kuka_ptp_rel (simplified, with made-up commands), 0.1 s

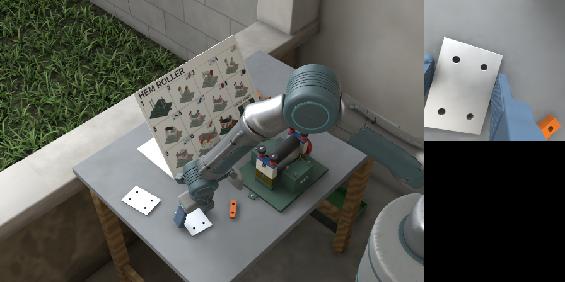R joints -40 51 96 -35 32 -106, 547 334 18, 28 -16 -95, -10 -99 14, 66. Torso joints 193. Base. Camera -177 817 1189, 56 -42 -72, -62 -78 -3

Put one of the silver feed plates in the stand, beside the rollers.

PTP_REL {A1 0.51, A2 -1.41, A3 -0.02, A4 1.79, A5 1.45, A6 0.08}
GRIP(56.0)
